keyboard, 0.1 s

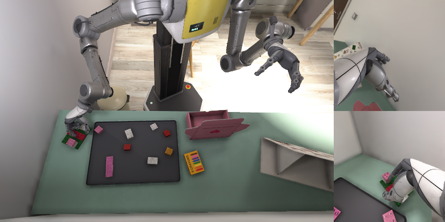R -378 865 308, 11 87 -48, -98 1 -21, 26, tips 14 21 134, 17 80 136, 7 47 80, -11 43 71. L 399 502 388, -54 20 -82, -82 10 56, 104, tips 9 10 133, 25 -112 135, 6 -113 135, -11 -113 131. Base. Camera 943, 4 89 45, 100 -5 0

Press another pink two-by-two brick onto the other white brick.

R> d6 f1 w4 q4 x1
